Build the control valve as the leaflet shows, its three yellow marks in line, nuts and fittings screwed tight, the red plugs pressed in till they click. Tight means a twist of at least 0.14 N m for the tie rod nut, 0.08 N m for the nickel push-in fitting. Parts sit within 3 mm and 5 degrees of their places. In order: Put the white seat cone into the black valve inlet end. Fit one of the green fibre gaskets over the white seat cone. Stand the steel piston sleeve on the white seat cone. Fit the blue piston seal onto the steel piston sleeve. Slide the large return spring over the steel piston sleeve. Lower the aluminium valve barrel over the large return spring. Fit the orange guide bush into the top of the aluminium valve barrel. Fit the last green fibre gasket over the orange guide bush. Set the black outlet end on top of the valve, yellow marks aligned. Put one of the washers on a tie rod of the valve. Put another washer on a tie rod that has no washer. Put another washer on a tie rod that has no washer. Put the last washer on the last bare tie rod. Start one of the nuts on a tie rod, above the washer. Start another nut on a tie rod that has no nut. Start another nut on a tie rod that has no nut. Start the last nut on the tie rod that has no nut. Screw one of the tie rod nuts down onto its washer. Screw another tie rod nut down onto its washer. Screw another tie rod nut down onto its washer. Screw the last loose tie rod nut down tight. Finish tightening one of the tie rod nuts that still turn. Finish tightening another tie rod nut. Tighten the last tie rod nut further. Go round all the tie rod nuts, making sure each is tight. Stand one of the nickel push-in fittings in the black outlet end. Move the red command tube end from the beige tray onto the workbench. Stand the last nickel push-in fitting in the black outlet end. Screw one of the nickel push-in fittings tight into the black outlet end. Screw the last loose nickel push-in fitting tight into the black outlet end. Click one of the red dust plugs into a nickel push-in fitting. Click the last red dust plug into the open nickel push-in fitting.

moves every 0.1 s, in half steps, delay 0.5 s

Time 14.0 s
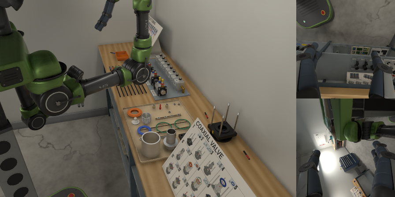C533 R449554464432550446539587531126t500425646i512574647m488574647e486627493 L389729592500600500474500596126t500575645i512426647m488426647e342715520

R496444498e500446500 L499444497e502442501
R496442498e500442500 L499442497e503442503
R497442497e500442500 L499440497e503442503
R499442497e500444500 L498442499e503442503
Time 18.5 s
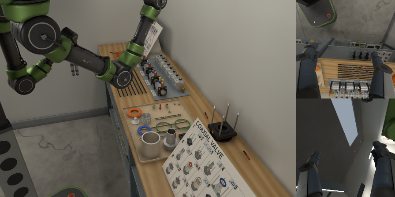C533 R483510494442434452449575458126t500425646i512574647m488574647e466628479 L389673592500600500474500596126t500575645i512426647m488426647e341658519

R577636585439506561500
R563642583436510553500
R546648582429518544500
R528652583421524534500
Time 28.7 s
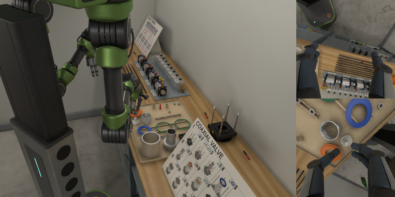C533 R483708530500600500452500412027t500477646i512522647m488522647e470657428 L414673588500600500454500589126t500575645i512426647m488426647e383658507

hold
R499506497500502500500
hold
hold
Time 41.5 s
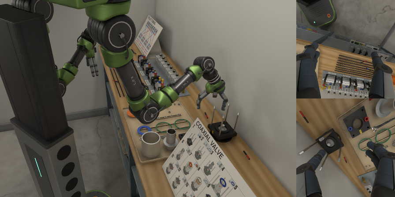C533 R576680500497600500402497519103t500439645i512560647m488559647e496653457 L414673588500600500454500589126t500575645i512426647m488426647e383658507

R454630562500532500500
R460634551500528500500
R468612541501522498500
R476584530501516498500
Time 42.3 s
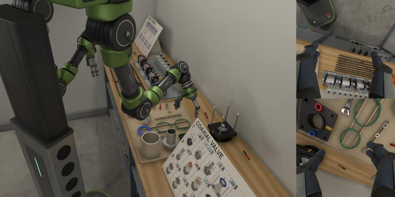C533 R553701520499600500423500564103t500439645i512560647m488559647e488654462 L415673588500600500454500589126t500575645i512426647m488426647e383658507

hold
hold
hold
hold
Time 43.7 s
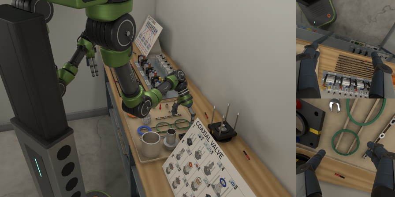C533 R550716524500600501428500569103t500439645i512560647m488559647e488653465 L414673588500600500454500589126t500575645i512426647m488426647e383658507

hold
hold
hold
hold
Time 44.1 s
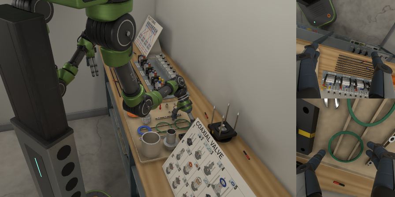C533 R550725524500600500428499569103t500439645i512560647m488559647e489652466 L415673588500600500454500589126t500575645i512426647m488426647e383658507

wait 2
Rt500506500i500495500m500495500
hold
Ri500495500m500495500
Rt500505500i500495500m500495500
Rt500506500i500495500m500495500
Ri500495500m500495500
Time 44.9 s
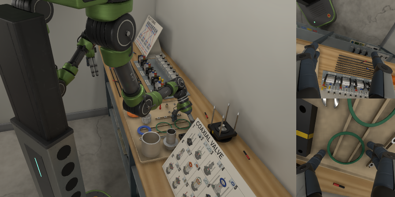C533 R550726524500600501428499569103t500439645i512560647m488559647e489652466 L415673588500600500454500589126t500575645i512426647m488426647e383658507

Rt500501500i500499500m500499500
Rt500504501i500497501m500497501
Rt500508501i500494501m500494501
hold
R501490498t500507500
R501472498
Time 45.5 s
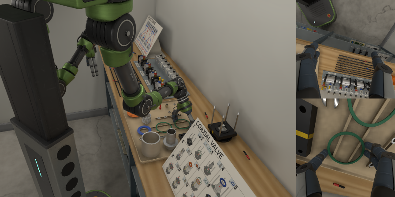C533 R550726524500600501428499569088t500447645i512553646m488552646e489652466 L415673588500600500454500589126t500575645i512426647m488426647e383658507

R504438501501502496500m500494500
R508398503507502492500
R512364507514502486500
R516340508523504479500
R519330507526504476500
R521324508527504474500
R523324508526504476500
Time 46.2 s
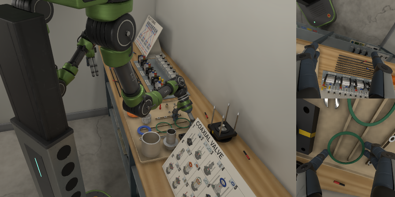C533 R551723524500600501428500570087t500449645i512552647m488552647e489653466 L415673588500600500454500589126t500575645i512426647m488426647e383658507

R522322510526504476500
R522322510529504472500
R522322510530504471500
R521324508530504471500
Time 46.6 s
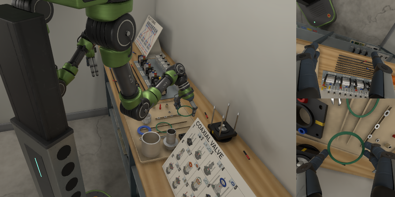C533 R553701526510599510429500571086t500449645i512552647m488552647e486654462 L414673588500600500454500589126t500575645i512426647m488426647e383658507

R523324508529504472500
R522324510527504474500
R522324510523504479500
R527330514522506480500
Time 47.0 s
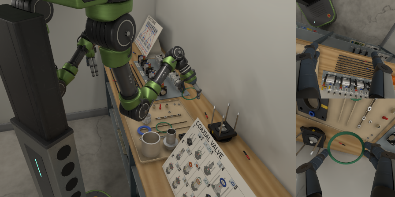C533 R557673528523594524431499572086t500449645i512552647m488552647e486654462 L415673588500600500454500589126t500575645i512426647m488426647e383658507

R536342518521506482500
R559372526519510488500
R588408539515514495500
R611444535508518501500
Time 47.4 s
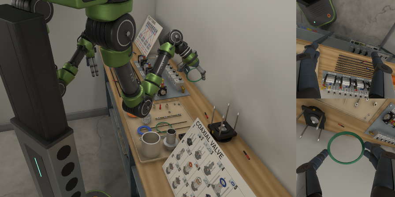C533 R561646530537585538432498573086t500449645i512552647m488552647e489652466 L414673588500600500454500589126t500575645i512426647m488426647e383658507

R622470515504522506500
R614490474500524506500
R598502425500526504500
R575524395496524505500
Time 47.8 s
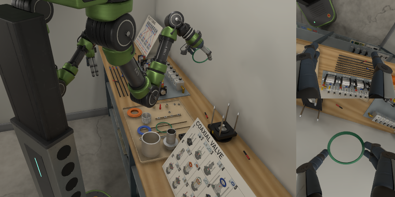C533 R567621533546576545434496575086t500449645i512552647m488552647e498646477 L414673588500600500454500589126t500575645i512426647m488426647e383658507

R555556390493522508500
R539594406489518513500
R529628428487514517500
R521652444483510522500
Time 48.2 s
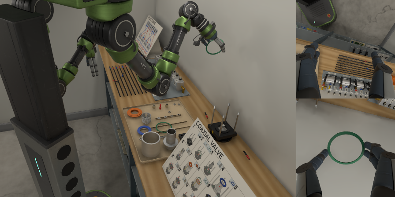C533 R584615537549576543442492581086t500449645i512552647m488552647e510637485 L415673588500600500454500589126t500575645i512426647m488426647e383658507

R517664453481508529500
R514668456479508535500
R514668456478508537500
R514668456478506537500
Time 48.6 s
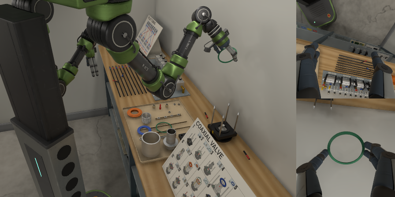C533 R595621521551579534453492588086t500449645i512552647m488552647e513638478 L414673588500600500454500589126t500575645i512426647m488426647e383658507

R514666456481506535500
R511662464481506534500
R508652473483504534500
R504644482484502532500
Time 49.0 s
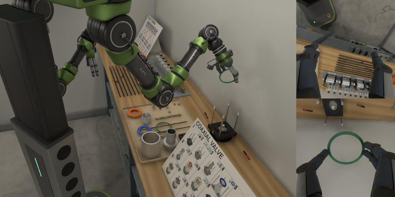C533 R598646513541588524458495591086t500449645i512552647m488552647e511643471 L415673588500600500454500589126t500575645i512426647m488426647e383658507

R503634491485502529500
R500630496487500523500
R499624497490500520500
R496612499493500514500
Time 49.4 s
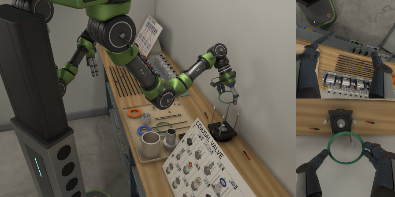C533 R600672507523596513462497592086t500449645i512552647m488552647e513643469 L415673588500600500454500589126t500575645i512426647m488426647e383658507

R496594499
R496570499499500504500
R496546499499500502500
R497526497
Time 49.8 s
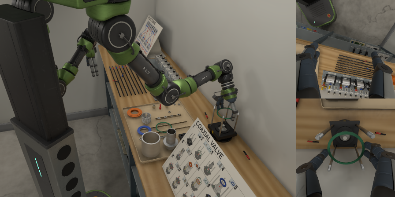C533 R601694505507600504464499593086t500449645i512552647m488552647e518639471 L415673588500600500454500589126t500575645i512426647m488426647e383658507

hold
hold
R498500499
hold
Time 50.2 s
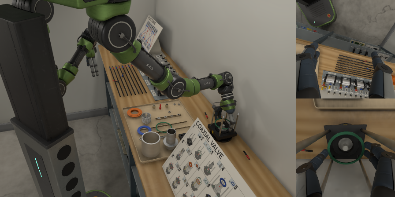C533 R601711504501600501464500593086t500449645i512552647m488552647e524633474 L415673588500600500454500589126t500575645i512426647m488426647e383658507

hold
hold
hold
R499498497501500503500
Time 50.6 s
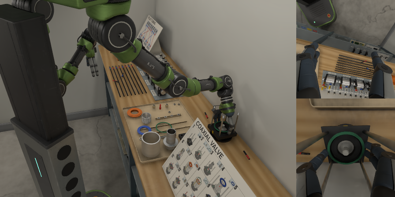C533 R601714504500600500464500593086t500449645i512552647m488552647e525632475 L415673588500600500454500589126t500575645i512426647m488426647e383658507

R499500497
R499502497
R498504499
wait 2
R496500499
hold
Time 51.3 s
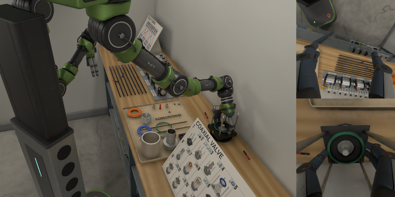C533 R601714504499600501464499593086t500449645i512552647m488552647e526631475 L415673588500600500454500589126t500575645i512426647m488426647e383658507

hold
hold
Rt500505500i500496500m500496500
Rt500502500i500499500m500499500
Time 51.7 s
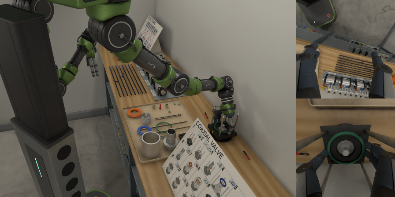C533 R601715504499600501464499593086t500449645i512552647m488552647e527630476 L415673588500600500454500589126t500575645i512426647m488426647e383658507

Rt500499500i500501500m500501500
Rt500498500i500502500m500502500
Rt500497500i500503500m500503500
Rt500496500i500504500m500504500
Rt500487500i500512500m500512500
Rt500482500i500517500m500514500
Ri500513500m500513500
Rm500508500
hold
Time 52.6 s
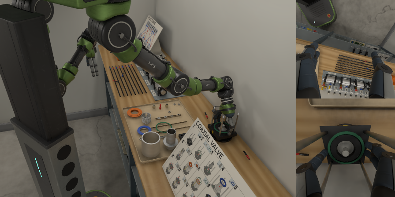C533 R601715504499600501464499593092t500446645i512555647m488554647e527630476 L415673588500600500454500589126t500575645i512426647m488426647e383658507

hold
hold
R496502499500502500500
R496506499500504500500
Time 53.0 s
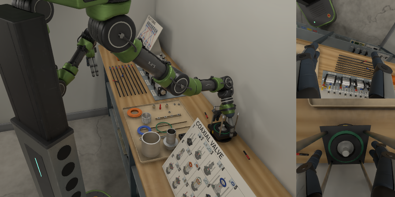C533 R601715504499600501464499593125t500428645i512571647m488570647e527630476 L415673588500600500454500589126t500575645i512426647m488426647e383658507

R496514500501508498500
R497518501499510497500
R496520500499510497500
R496514499499508497500
R494508498
hold
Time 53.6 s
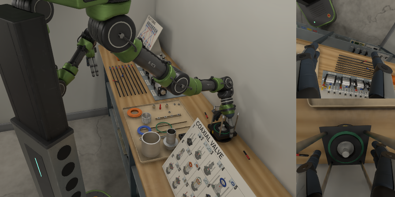C533 R601716504499600501465499594126t500427645i512571647m488572647e527630476 L415673588500600500454500589126t500575645i512426647m488426647e383658507

R496500499500502500500
R496498499
hold
hold
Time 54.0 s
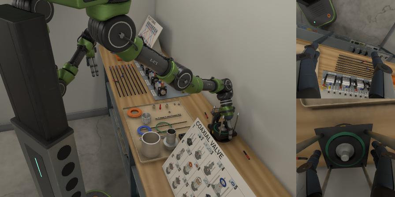C533 R601719505500600500469500595126t500427645i512571647m488572647e530626478 L415673588500600500454500589126t500575645i512426647m488426647e383658507

Rt500505500i500496500m500496500
hold
Rt500505500i500496500m500496500
Rt500505500i500496500m500496500
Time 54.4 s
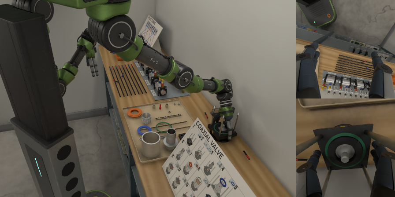C533 R601720505500600500470500596126t500427645i512571647m488572647e531624479 L415673588500600500454500589126t500575645i512426647m488426647e383658507

Rt500505500i500496500m500496500
Rt500505500i500496500m500496500
Rt500499500i500497499m500496499
Ri500497499m500497499
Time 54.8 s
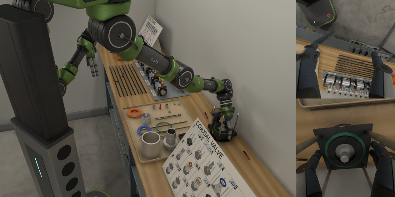C533 R601720505500600500470500596118t500432645i512567647m488568647e531624479 L415673588500600500454500589126t500575645i512426647m488426647e383658507

Rt500503501i500501500m500501500
Rt500513502i500494502m500495502
Rt500522502i500487503m500487503
Rt500527501i500481502m500481502
hold
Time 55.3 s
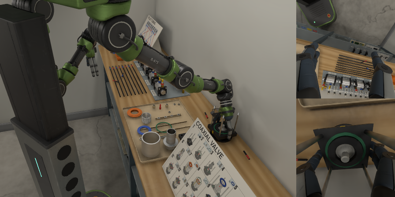C533 R601720505500600500470500596111t500435645i512563647m488563647e531624479 L415673588500600500454500589126t500575645i512426647m488426647e383658507

R492496499t500525501i500480502m500481502
R490496498498504499500
R482496496498508499500
R474496495498512499500
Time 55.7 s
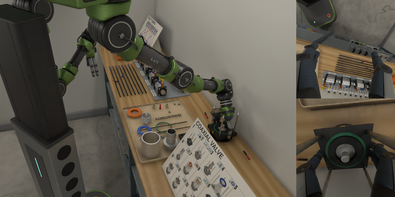C533 R601720504500600500471500596107t500438646i512562647m488562647e531624479 L415673588500600500454500589126t500575645i512426647m488426647e383658507

R467496492500514500500
R463496491500516500500
R462496488500516500500
R464496489498516499500
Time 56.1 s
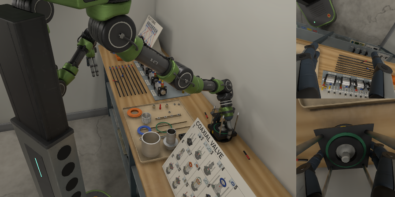C533 R601720504500600501471500596106t500439645i512562647m488562647e531625478 L415673588500600500454500589126t500575645i512426647m488426647e383658507

R469496491498514499500
R477496494
R482496496499506502500
hold
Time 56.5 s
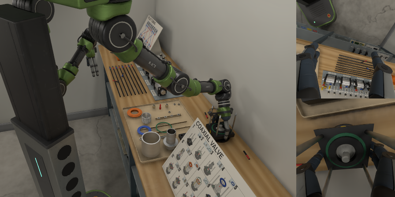C533 R597720504500600501478499598106t500439645i512562647m488562647e527630476 L415673588500600500454500589126t500575645i512426647m488426647e383658507

hold
hold
hold
Rt500512502i500490502m500490502
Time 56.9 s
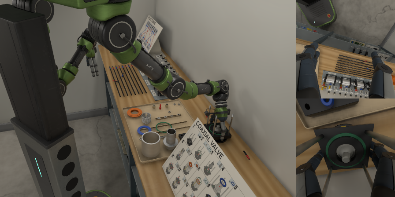C533 R594720502501600501485499599106t500439645i512562647m488562647e523634474 L415673588500600500454500589126t500575645i512426647m488426647e383658507

R494494498t500501500i500500501m500500501
R494490498t500498500i500501500m500501500
R494484500t500497500i500502500m500502500
R496466500500500496500t500496500i500503500m500503500
R498442499503500491500t500492500i500507500m500507500
R496414499509500482500i500505500m500505500
R495390496514500473500i500502500m500502500
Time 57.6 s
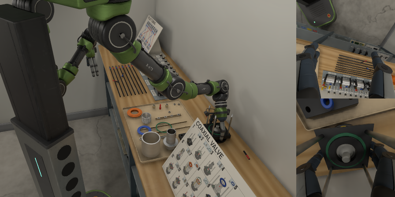C533 R593720502500600501486499599108t500438645i512563647m488563647e523634474 L415673588500600500454500589126t500575645i512426647m488426647e383658507

R493372495515500471500
R491364495514500473500
R491364495510496478500
R488372493506490485500
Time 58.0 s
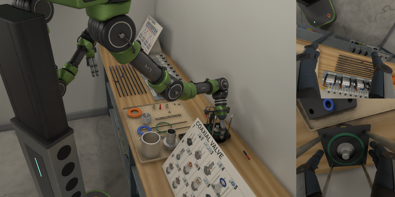C533 R593716502502600501486500599118t500433645i512568647m488568647e520637473 L415673588500600500454500589126t500575645i512426647m488426647e383658507

R478396485497470490500
R464424476489450496500
R451452465482428502500
R441472457476412506500
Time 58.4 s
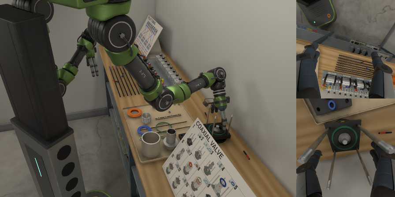C533 R593698502515599508486494599125t500428645i512570647m488570647e510645466 L415673588500600500454500589126t500575645i512426647m488426647e383658507

R428486452475404510500
R417496448476400513500
R396508447478402513500
R376518443483408513500
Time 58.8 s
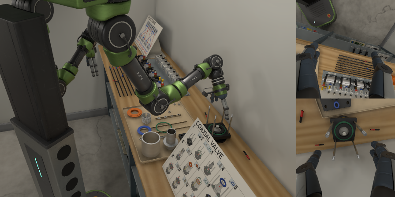C533 R590681501521597511473495596125t500428645i512570647m488570647e505648464 L415673588500600500454500589126t500575645i512426647m488426647e383658507

R356526445488420510500
R343530446490438509500
R338530453495468509500
R337530461495496507500
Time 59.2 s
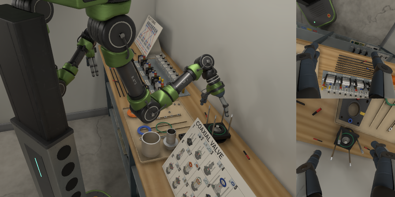C533 R580678494512599507432503573125t500428645i512570647m488570647e495653457 L415673588500600500454500589126t500575645i512426647m488426647e383658507

R353538471498522506500
R375548481499536504500
R411552488499536502500
R445550493499526502500
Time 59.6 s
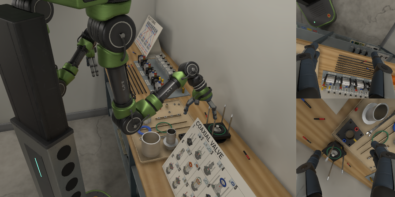C533 R560682486504600502407503536125t500428645i512570647m488570647e476658444 L415673588500600500454500589126t500575645i512426647m488426647e383658507

R474536495
R489520496
hold
hold
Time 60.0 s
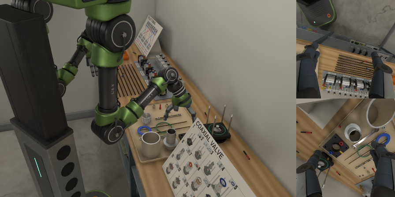C533 R536687481501600500408501538124t500428645i512570647m488570647e461657430 L414673588500600500454500589126t500575645i512426647m488426647e383658507

hold
R498500499t500505500i500497499m500497499
R498502499t500513500i500489499m500489499
R499506497t500513500
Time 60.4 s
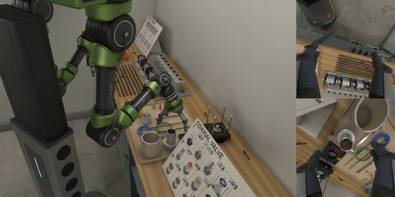C533 R530694480500600500412500548124t500428645i512570647m488570647e458656426 L415673588500600500454500589126t500575645i512426647m488426647e383658507

R499510497t500512500i500489500m500489500
R499512497t500512500i500488500m500488500
R499514497t500513500i500487500m500487500
R497518497t500512500i500488500m500488500
R497526497502500501500t500510500i500488500m500488500
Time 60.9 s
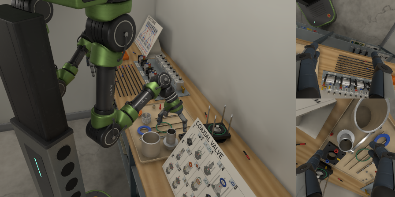C533 R530694480500600500412500548109t500437645i512563647m488563647e458656426 L415673588500600500454500589126t500575645i512426647m488426647e383658507

R497540497t500508500i500494500m500494500
R499552497t500503500
R499556497t500507500i500495500m500495500
R499552497t500516498i500487499m500487499
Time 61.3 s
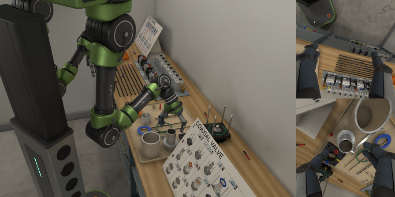C533 R530696480500600500412500548080t500451645i512549646m488549646e458656425 L415673588500600500454500589126t500575645i512426647m488426647e383658507

R498538499t500499500i500498500m500498500
R498526499t500495500i500502500m500502500
Rt500490501
Rt500496500
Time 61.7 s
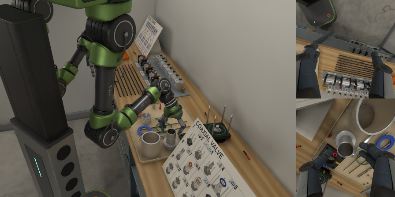C533 R529702480499600500412499548064t500460645i512541646m488541647e457656425 L415673588500600500454500589126t500575645i512426647m488426647e383658507

hold
R499500497
hold
hold
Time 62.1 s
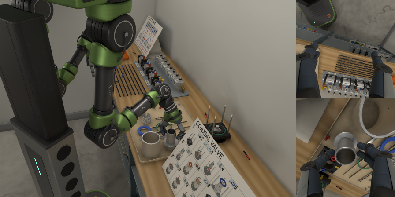C533 R529709480499600500412499548058t500462645i512537646m488537646e457656424 L415673588500600500454500589126t500575645i512426647m488426647e383658507

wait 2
Rt500504500i500496500m500496500
Rt500505500i500495500m500495500
Rt500505500
Rt500505500i500495500m500495500
Rt500505500i500495500m500495500
Rt500505500i500495500m500495500
Rt500505500i500495500m500495500
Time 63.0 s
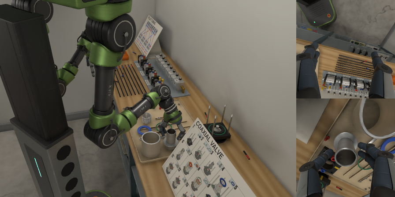C533 R529709480500600501412499548059t500461645i512537646m488537646e457656424 L415673588500600500454500589126t500575645i512426647m488426647e383658507

Rt500505500i500495500m500495500
Rt500499500i500495500m500495500
Rt500501500i500499500m500499500
Rt500512497i500492498m500492498
Rt500524492i500484495m500484495
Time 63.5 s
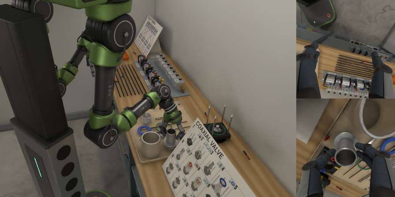C533 R529709480500600501412499548046t500468645i512531646m488531646e457656424 L415673588500600500454500589126t500575645i512426647m488426647e383658507

R501496498t500531487i500478492m500477492
R500480500t500529488
R504456501i500477492m500476492
R511414504500498500500
R521376506500494500500
R531344509500492500500
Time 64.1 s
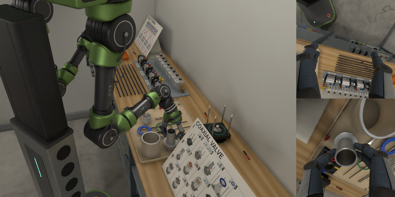C533 R529709480500600501412499548039t500471645i512527646m488527646e457656424 L415673588500600500454500589126t500575645i512426647m488426647e383658507

R538328512500490500500
R543326516500488500500
R553336518500486500500
R576366526500482500500
